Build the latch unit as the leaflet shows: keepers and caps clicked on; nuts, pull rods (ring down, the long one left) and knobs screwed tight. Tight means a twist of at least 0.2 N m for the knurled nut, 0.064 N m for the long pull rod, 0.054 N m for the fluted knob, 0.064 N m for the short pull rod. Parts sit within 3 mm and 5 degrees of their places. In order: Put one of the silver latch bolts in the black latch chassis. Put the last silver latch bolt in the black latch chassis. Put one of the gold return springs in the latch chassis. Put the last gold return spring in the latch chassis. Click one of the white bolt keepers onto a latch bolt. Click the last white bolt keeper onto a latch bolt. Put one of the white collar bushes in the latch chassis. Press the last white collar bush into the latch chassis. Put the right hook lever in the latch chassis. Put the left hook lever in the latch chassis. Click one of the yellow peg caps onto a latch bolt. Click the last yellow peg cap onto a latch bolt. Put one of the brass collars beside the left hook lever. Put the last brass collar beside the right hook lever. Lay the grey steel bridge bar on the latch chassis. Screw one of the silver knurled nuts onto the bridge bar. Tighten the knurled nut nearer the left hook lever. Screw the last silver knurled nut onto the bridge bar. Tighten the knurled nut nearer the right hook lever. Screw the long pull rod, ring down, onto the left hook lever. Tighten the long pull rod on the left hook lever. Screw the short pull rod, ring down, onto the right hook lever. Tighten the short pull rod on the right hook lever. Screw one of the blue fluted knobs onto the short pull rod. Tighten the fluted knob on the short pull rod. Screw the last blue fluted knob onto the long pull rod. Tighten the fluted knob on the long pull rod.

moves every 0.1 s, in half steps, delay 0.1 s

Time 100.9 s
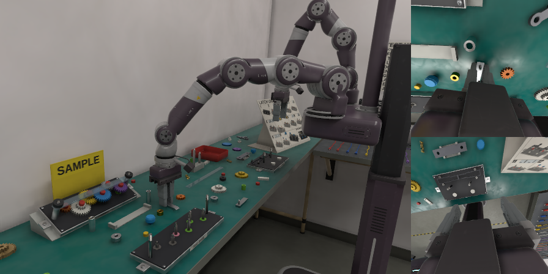C514 R588560600500600500552500585094e617440587 L471609471502600500564499577015e519504479

L502496499501500502494
hold
hold
hold
R520502520500510500500 L503482501
R537506543500524500500 L503464501
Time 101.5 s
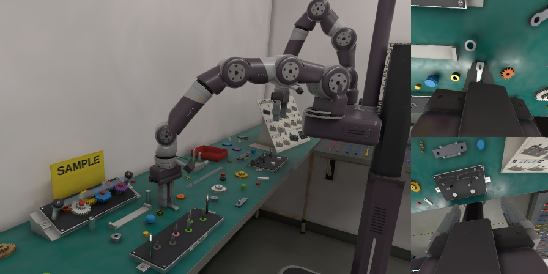C514 R588560600500600500552500585094e617440587 L471609471501600501564499577015e519503479

R553510563500536500500 L504446502
R566512576500542500500 L510436508499502498500
R572512585502546499500 L535442539499516498500
R572514585502546499500 L564456573500530500500
R567518578502542499500 L580472591500536500500
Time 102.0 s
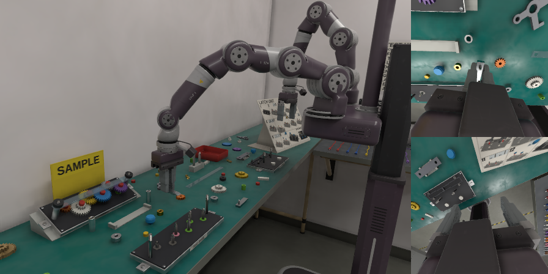C514 R602563617499600499577501564094e622441599 L474596474501600500568499574015e521489482

R558520567502538499500 L585484598501538497500
R539522546503528498500 L587490601501538497500
R524520525503518498500 L587492598502538499500
R512510511 L586492597502538499500
R505502504502504499500 L587492598502538499500
